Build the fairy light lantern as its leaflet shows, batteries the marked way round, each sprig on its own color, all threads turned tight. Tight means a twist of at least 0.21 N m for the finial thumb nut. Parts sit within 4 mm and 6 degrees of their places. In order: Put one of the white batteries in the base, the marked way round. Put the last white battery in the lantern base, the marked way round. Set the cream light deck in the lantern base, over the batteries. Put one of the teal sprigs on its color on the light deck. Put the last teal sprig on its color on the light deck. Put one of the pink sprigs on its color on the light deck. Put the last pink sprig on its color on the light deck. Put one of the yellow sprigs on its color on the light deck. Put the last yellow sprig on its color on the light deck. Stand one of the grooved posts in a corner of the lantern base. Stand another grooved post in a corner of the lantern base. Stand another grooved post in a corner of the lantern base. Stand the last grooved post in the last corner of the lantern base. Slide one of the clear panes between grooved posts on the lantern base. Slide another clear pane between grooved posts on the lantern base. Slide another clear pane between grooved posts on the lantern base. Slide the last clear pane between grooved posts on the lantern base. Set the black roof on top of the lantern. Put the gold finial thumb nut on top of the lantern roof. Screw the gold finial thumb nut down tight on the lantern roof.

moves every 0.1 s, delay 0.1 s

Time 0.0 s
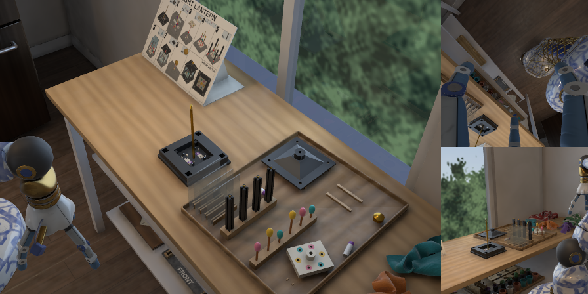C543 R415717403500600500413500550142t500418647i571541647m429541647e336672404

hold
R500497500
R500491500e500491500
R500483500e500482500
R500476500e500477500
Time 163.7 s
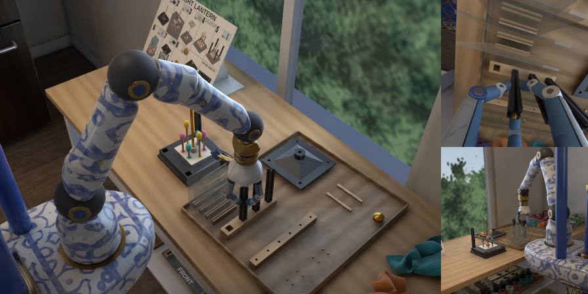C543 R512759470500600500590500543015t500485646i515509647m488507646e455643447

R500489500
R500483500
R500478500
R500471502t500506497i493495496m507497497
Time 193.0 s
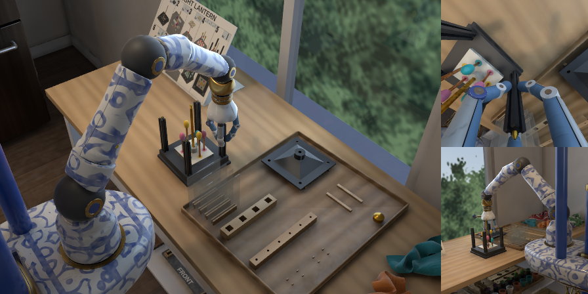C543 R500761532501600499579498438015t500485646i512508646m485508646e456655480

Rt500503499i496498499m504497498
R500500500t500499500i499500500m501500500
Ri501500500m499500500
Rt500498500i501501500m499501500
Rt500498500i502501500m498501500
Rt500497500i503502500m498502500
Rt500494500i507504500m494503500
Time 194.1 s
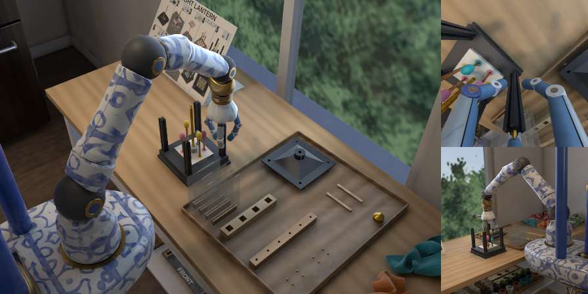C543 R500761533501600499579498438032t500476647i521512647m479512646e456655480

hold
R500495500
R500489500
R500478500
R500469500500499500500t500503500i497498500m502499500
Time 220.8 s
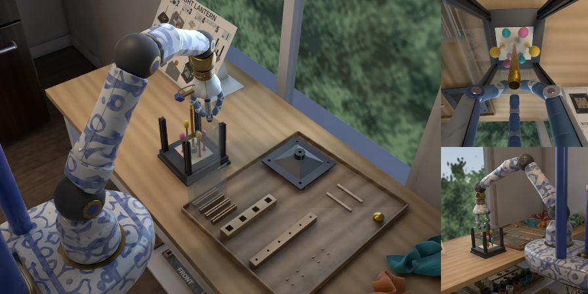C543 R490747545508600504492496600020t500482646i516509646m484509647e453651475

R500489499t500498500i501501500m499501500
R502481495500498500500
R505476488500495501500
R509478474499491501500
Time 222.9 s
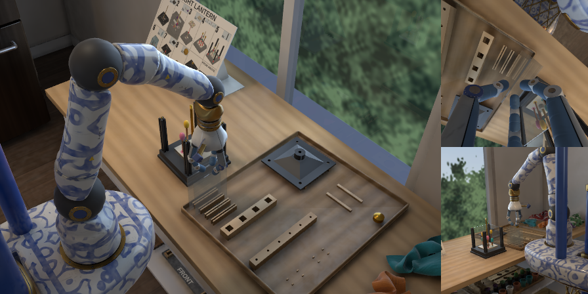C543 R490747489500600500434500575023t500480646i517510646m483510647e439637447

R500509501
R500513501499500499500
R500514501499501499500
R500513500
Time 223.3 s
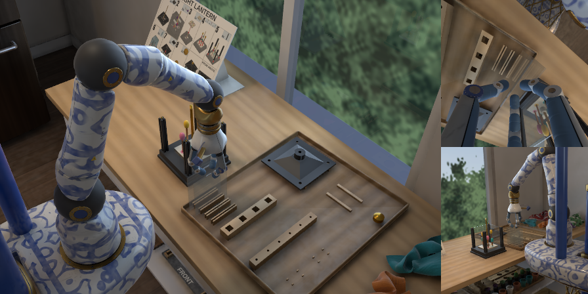C543 R490751489501600499434501575023t500480646i517510646m483510647e441637448

R500510500
R500505500
hold
hold
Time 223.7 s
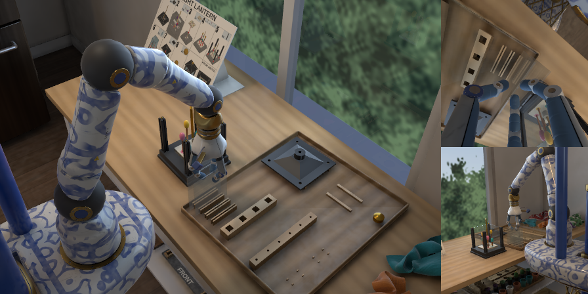C543 R490754489501600499435501576023t500480646i517510646m483510647e444638449

Rt500502500i498499500m503498500
R500500500t500504500i496498500m505497500
hold
Rt500504500i496498500m505497499
Rt500504500i496498500m505497499
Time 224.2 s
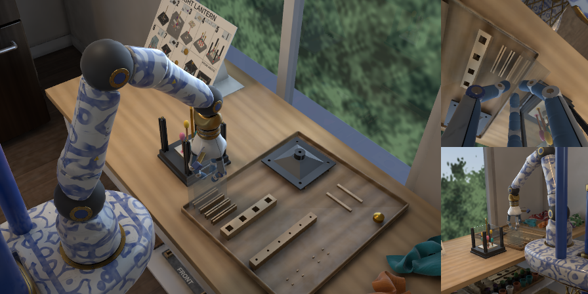C543 R490754489501600499435501576015t500484646i513508646m487508647e444638449

Rt500504500i496498500m504497500
Rt500504500i496497500m504498500
Rt500504500i496497500m504498500
Rt500499500i496497500m505497500
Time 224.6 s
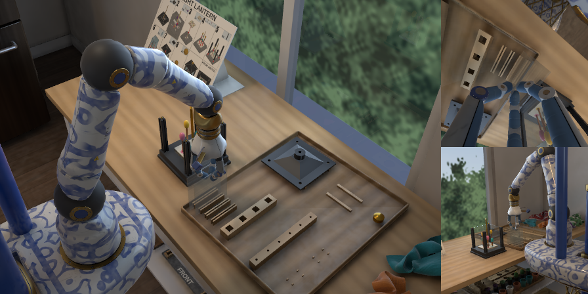C543 R490754489501600499435501576007t500488646i510506647m491505647e444638449

Rt500501499i499499499m501499499
Rt500504498i495497497m504497497
Rt500508496i492495494m508495494
Rt500509496i489494493m510493493
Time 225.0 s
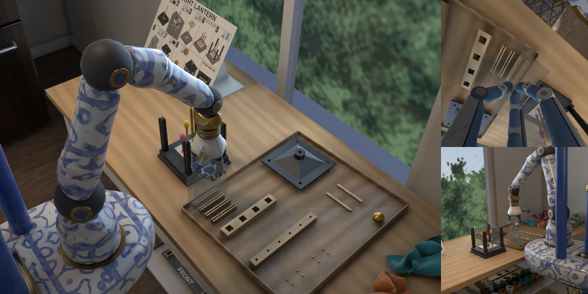C543 R490754489501600499435501576003t500488646i508504646m494504646e444638449

Ri490494494
hold
Rm509494494
hold
R500499500
R500495500
R500490500
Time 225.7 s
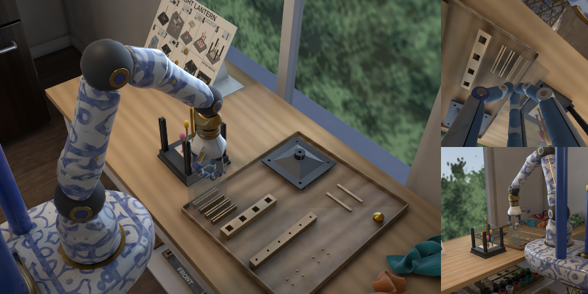C543 R490754489501600499435501576001t500489646i507504646m494504646e444638449

R500486500
R501484500
R504484499500502500500
R510483499500505500500
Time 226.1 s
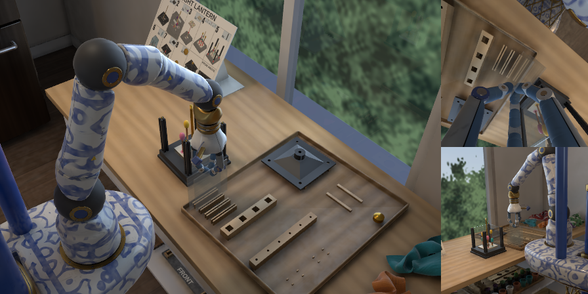C543 R490749489501600499435501576001t500489646i507504646m494504646e440637448

R517477499499509500500
R521470500499513501500
R523464503499517500500
R522462505499519500500
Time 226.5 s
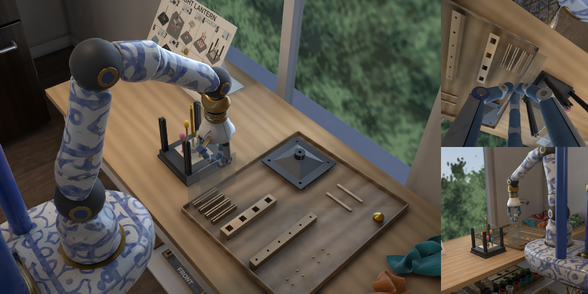C543 R496739489501600498445502583001t500489646i507504646m494504646e439637447

R519461509499519500500t500508496m509495495
R515462512500519500500
R510463515499519500500m509494494
R505465518499519500500
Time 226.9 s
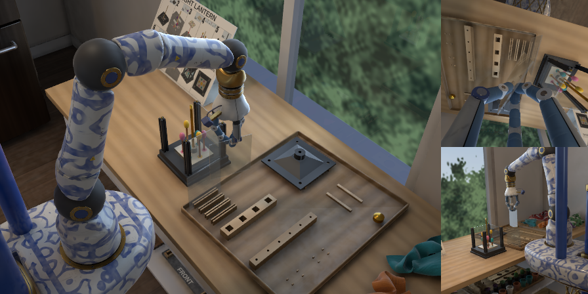C543 R504723492501600497470503595001t500489646i507504646m494504646e441637448

R500467521499519500500
R494469522499520499500
R489472524499520499500
R484476525499519500500
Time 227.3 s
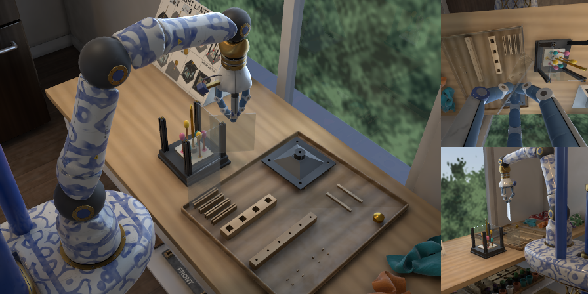C543 R505709500501600496498504600001t500489646i507504646m494504646e442638451

R480479525500519500500
R477482524500519500500
R473485523499519500500
R471488523499519500500
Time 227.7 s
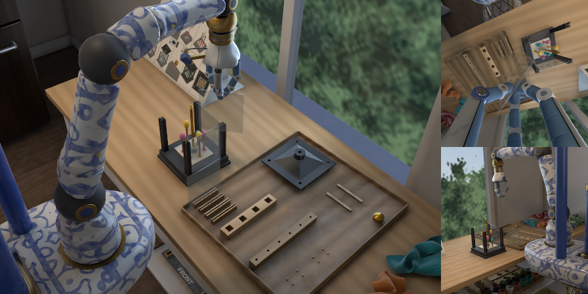C543 R496699512500600495529505596001t500489646i507504646m494504646e441638455

R468491522499519499500
R466494521499519499500
R463498520499519499500
R461503519500519500500
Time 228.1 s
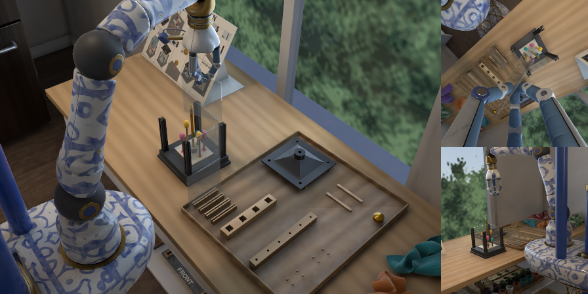C543 R484696520500600493552506585001t500489646i507504646m494504646e438638457

R461512515500519500500
R464521511499518499500
R475528506499515499500
R486530503500512500500
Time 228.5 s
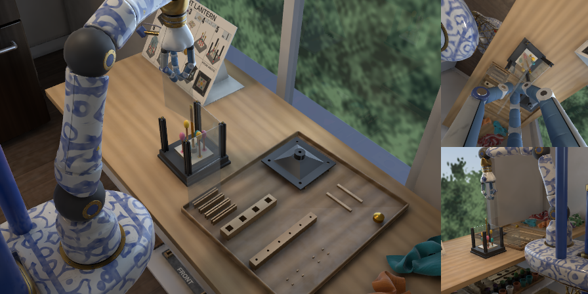C543 R468700527500600492573505568001t500489646i507504646m494504646e434637458

R495524501e503500499
R498514500
R500507499500500500500
hold
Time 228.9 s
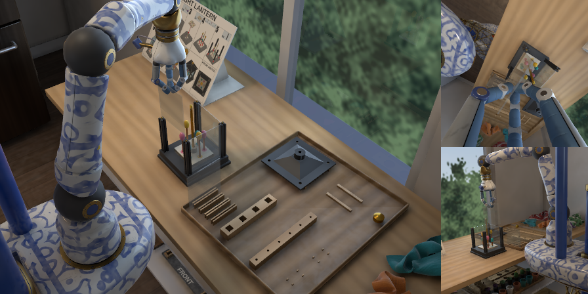C543 R464710528499600492580505560001t500489646i507504646m494504646e434637458

hold
R500500500
R500500500
hold
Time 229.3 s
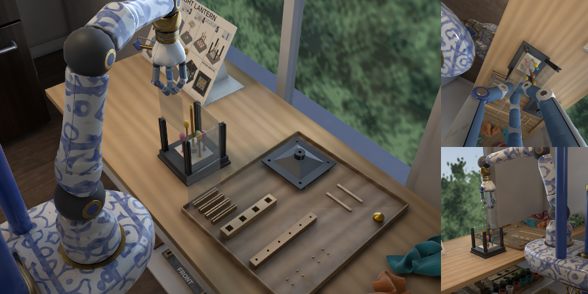C543 R464711528499600492580505560001t500489646i507504646m494504646e434637458

hold
R501502501500501500500
R502505502501502500500
R502507502501502500500
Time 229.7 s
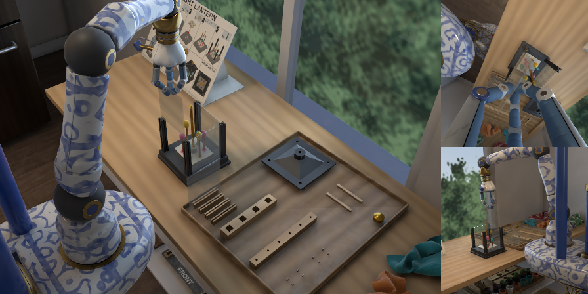C543 R465712528499600492580505559001t500489646i507504646m494504646e434637459

R501507501
R500506500
R500505500
R499503501
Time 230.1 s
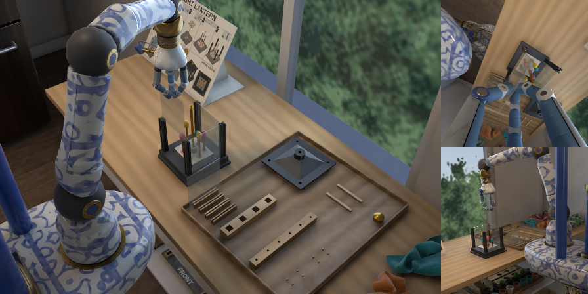C543 R465715529499600493581505558001t500489646i507504646m494504646e435638459

R499502502
R500502501501500501500
R501503498
R502503496502500502500
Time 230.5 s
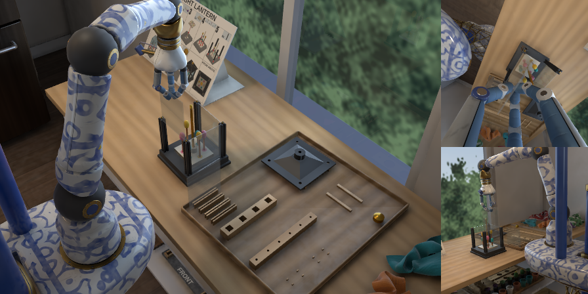C543 R465716529498600494581505558001t500489646i507504646m494504646e435638459

R503503496503500502500m510493493
R502502497
R501501498501500501500
R501500499
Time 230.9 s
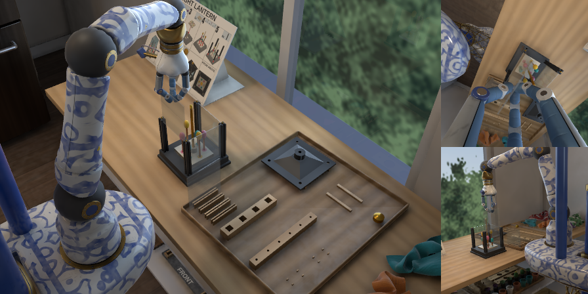C543 R466717528496600496581505558001t500489646i507504646m494504646e435637458

hold
R500500500
hold
hold
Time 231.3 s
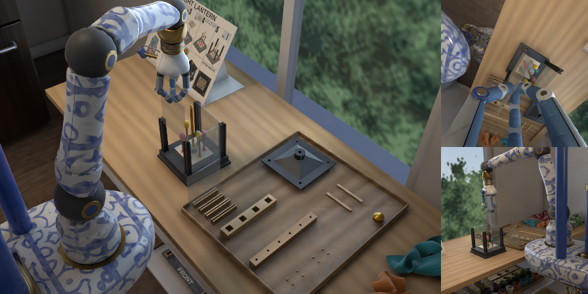C543 R466718527496600497581505558001t500489646i507504646m495504646e435637458

hold
R500503499501500500500
R499508499
R499512499501500499500
R499515499501500499500
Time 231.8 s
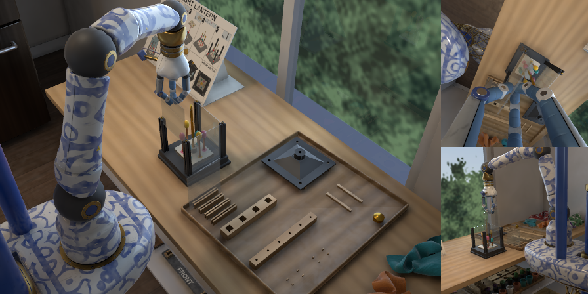C543 R465721527496600498581504558001t500489646i507504646m495504646e435637458

R499520499501500499500
R499526499
R500531500
R500532500
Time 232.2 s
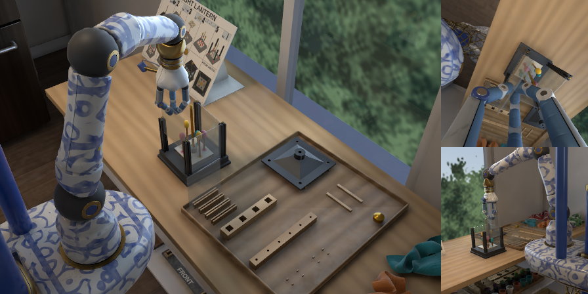C543 R465730527497600498581503558001t500489646i507504646m495504646e436638459

R500531500
R500529500t500507497
R500523500
R500517500
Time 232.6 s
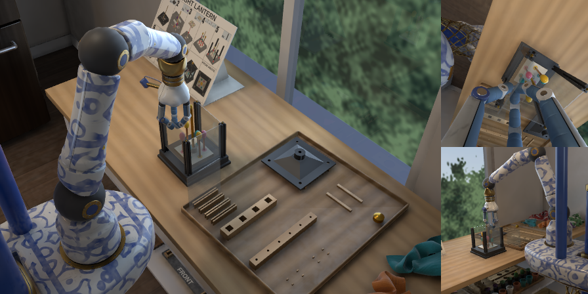C543 R465743527497600498581503559001t500489646i507504646m494504646e440640463

R499512499m509494494
R500508500
R500504500
hold
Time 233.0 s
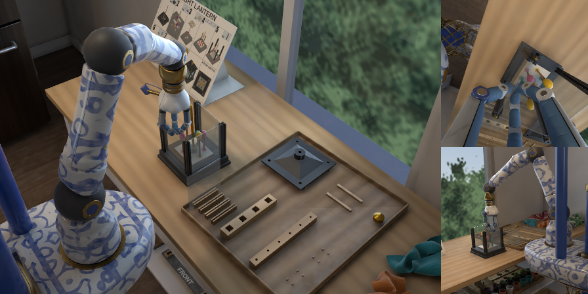C543 R465748527497600498581503559001t500489646i507504646m494504646e442641465

hold
Rt500505498i493496496m507496496
Rt500502499i498499499m502498499
Rt500499500i501500500m499500500
Rt500499500i501501500m499501500
R500501500t500498500i502501500m498501500
Rt500498500i502501500m498501500
Rt500494500i506503500m493503500
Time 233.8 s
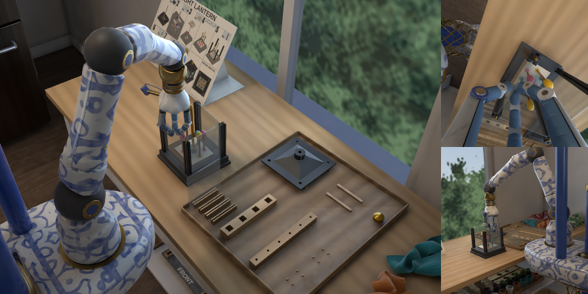C543 R465748527497600499581503559006t500487647i508505646m493505646e442641465

Ri506503500m493504500
Rt500497500
Ri503502501m496502501
hold
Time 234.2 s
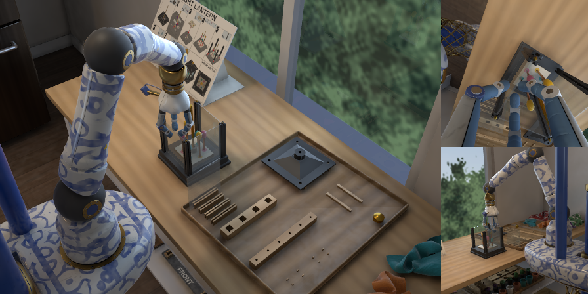C543 R465748527497600498581503559018t500482647i514508646m486509646e442641465

hold
R500495500
R500490499t500499500i502501500m498501500
R501488498
R504488497500498500500
